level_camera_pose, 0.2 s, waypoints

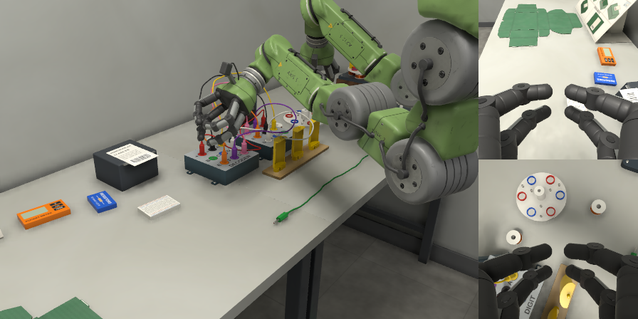R 227 379 1299, 12 90 43, 96 1 -29, 11, tips 18 -14 131, 18 14 130, -18 16 147, -18 -16 146. L -77 375 911, -64 54 -55, -66 -3 75, 12, tips 18 14 131, 18 -14 130, -18 -16 146, -18 16 147. Base. Camera 560, 0 43 90, 100 0 0
R557595575512590543596501471011t500500500i500500500m500500500r500500500 L481594478436554445434497575012t500500500i500500500m500500500r500500500 B500500500

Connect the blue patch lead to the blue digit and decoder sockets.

R558594575513588545596499473012t500499500m500500501 L481593476433549444436500577013t500501499r500501500
